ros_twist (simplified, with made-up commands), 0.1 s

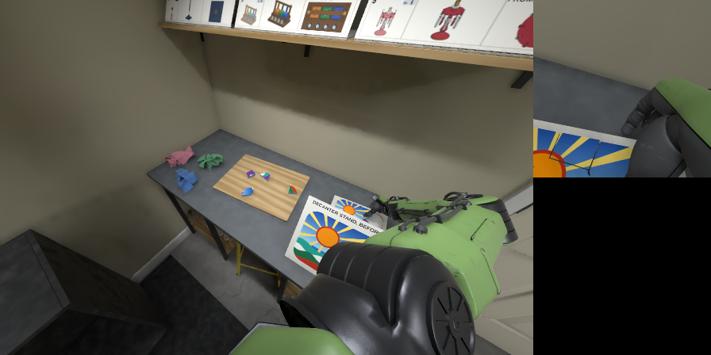R 181 -753 53, 30 7 -95, 13 -99 -3, 41, tips 15 8 124, 15 83 125, 6 44 74, -10 41 65. Base. Head -40 45. Camera 125 -73 770, 54 -44 -72, -64 -77 -1

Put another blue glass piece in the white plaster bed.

twist: {linear: {x: 0.001, y: 0.003, z: 0.015}, angular: {x: -0.02, y: 0.09, z: -0.02}}
gripper: {position: 0.039}
thumb: {thumb_x: 0.000, thumb_y: 0.000, thumb_z: 0.000}
index: {index_x: 0.000, index_y: 0.000, index_z: 0.000}
middle: {middle_x: 0.000, middle_y: 0.002, middle_z: 0.014}
ring: {ring_x: 0.000, ring_y: 0.000, ring_z: 0.000}
cmd_vel: {linear: {x: 0.000, y: 0.000}, angular: {z: 0.00}}
head: {pan: 0.00, tilt: 0.00}
